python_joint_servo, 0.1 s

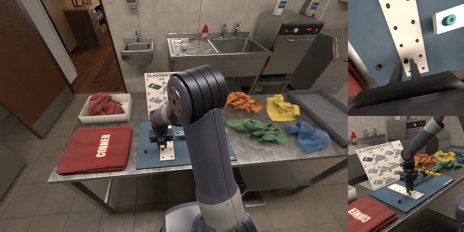R joints -23 39 96 0 45 24, 449 167 53, 1 0 -100, 0 -100 0, 22. Torso joints 527. Base. Head -6 45. Camera 22 146 706, 70 -7 -71, -10 -100 0
arm.servo_j([-0.407, 0.675, 1.680, -0.005, 0.779, 0.412])
arm.gripper.move(0.022)
torso.move(0.527)
base.move(0.000, 0.000, 0.000)
head.move(-0.096, 0.785)

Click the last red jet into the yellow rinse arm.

arm.servo_j([-0.407, 0.691, 1.684, -0.004, 0.759, 0.411])
